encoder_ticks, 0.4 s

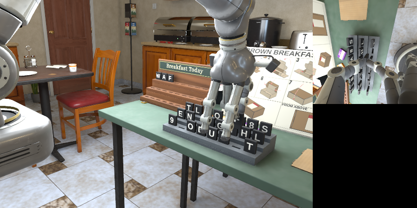R joints -4 30 -53 107 35 56 94, 553 -314 132, 32 -2 -95, -94 6 -32, 6, tips 0 -15 176, 30 114 166, 0 14 178, -30 111 167. Torso joints 654. Base. Camera -73 -571 340, 72 63 -29, 66 -75 1
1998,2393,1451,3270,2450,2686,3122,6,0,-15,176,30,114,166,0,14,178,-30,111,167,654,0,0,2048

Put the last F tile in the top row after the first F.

1860,2356,1409,3265,2408,2674,3258,0,0,-12,175,30,111,168,0,8,176,-30,111,167,654,0,0,2048
